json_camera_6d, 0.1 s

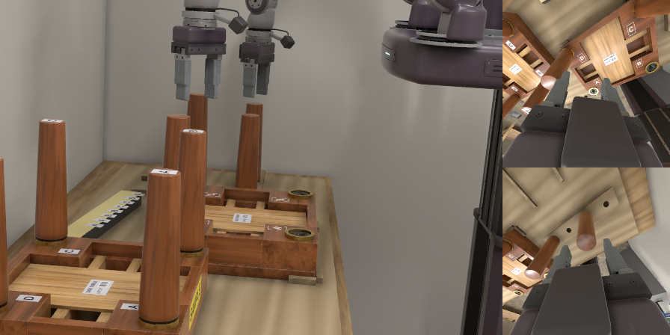R 11 -192 2106, -7 97 22, 45 -17 88, 63. L -102 -141 1575, -5 98 20, 70 -11 71, 61. Base. Camera 1391, 6 -97 -22
{"right": {"position": [0.011, -0.192, 2.106], "rotation": [-0.892, -0.157, 0.424, 0.447, -0.170, 0.878], "gripper": 0.063}, "left": {"position": [-0.102, -0.141, 1.575], "rotation": [-0.713, -0.177, 0.678, 0.699, -0.108, 0.707], "gripper": 0.061}, "base": [0.000, 0.000, 0.000]}

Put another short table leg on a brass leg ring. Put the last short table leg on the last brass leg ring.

{"right": {"position": [0.010, -0.188, 2.106], "rotation": [-0.891, -0.158, 0.425, 0.449, -0.173, 0.877], "gripper": 0.063}, "left": {"position": [-0.086, -0.144, 1.626], "rotation": [-0.707, -0.165, 0.688, 0.706, -0.123, 0.697], "gripper": 0.061}, "base": [0.000, 0.000, 0.000]}
